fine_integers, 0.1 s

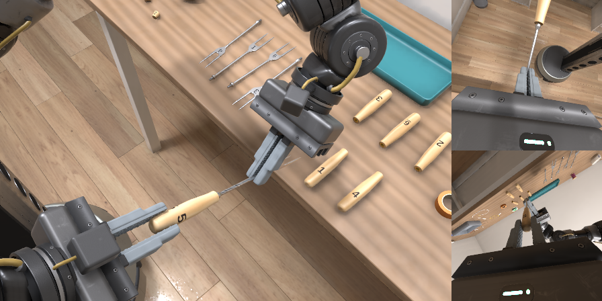R 462 335 225, -13 87 -47, -96 1 28, 19. L 441 490 148, 8 -67 -74, -99 -14 2, 4. Camera 673 309 664, -47 27 -84, 56 82 -5
46247,33493,22515,-14797,17727,11832,1853,44057,49034,14788,19216,-16617,7300,361

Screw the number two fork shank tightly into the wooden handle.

46221,33561,22538,-10280,22439,14143,1,43934,49089,14727,19960,-16935,9184,39
